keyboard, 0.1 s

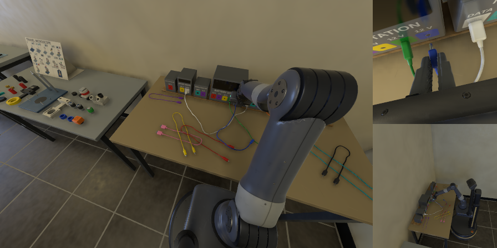R 309 530 565, 15 87 47, 96 -1 -29, 11. Base. Camera 593, 0 79 61, 100 0 0

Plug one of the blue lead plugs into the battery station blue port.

> d1 w4 x11
